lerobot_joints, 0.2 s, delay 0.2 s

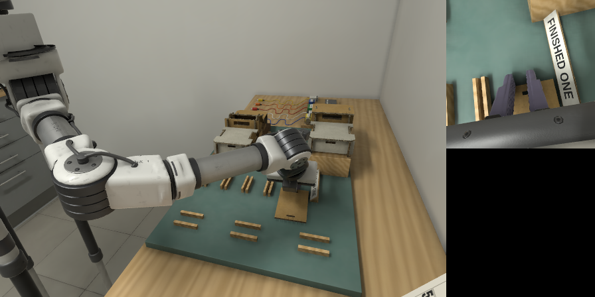R joints 61 79 -92 82 -71 63 -55, 837 -68 36, 22 56 -80, 93 -37 0, 18. Torso joints 648. Base. Camera 642 -669 481, 3 88 -47, 100 -6 -7
{"j1.pos": 61.2, "j2.pos": 79.2, "j3.pos": -91.7, "j4.pos": 82.3, "j5.pos": -70.8, "j6.pos": 63.1, "j7.pos": -55.1, "grip.pos": 16, "t1.pos": 648.0, "forward.pos": 0.0, "left.pos": 0.0, "turn_left.pos": 0.0}

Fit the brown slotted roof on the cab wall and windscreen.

{"j1.pos": 60.0, "j2.pos": 85.8, "j3.pos": -92.4, "j4.pos": 83.4, "j5.pos": -71.9, "j6.pos": 67.2, "j7.pos": -49.9, "grip.pos": 16, "t1.pos": 648.0, "forward.pos": 0.1, "left.pos": 0.1, "turn_left.pos": 0.0}
